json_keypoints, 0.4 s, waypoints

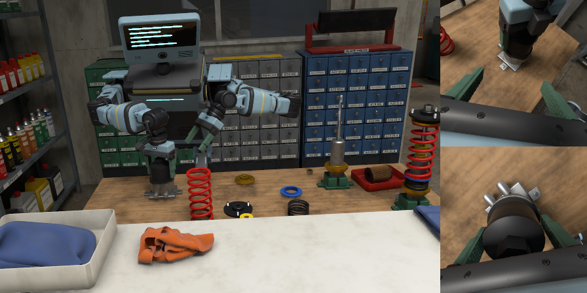R 573 63 91, -1 -1 -100, -32 -95 1, 88. L 489 181 170, 44 -55 -71, -78 -62 0, 97. Base. Camera 1809 442 683, -92 -12 -37, -10 99 -5
{"right": {"points": [574.2, 63.8, 210.9, 590.6, 114.1, 90.3, 556.1, 11.6, 91.4]}, "left": {"points": [436.6, 247.9, 254.6, 443.6, 145.0, 170.0, 535.2, 217.8, 169.8]}, "base": [0.0, 0.0, 0.000]}

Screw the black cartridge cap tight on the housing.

{"right": {"points": [574.2, 63.5, 211.5, 584.5, 104.5, 91.1, 563.0, 20.4, 91.9]}, "left": {"points": [436.7, 248.2, 254.7, 443.7, 145.2, 170.0, 535.3, 218.0, 169.9]}}
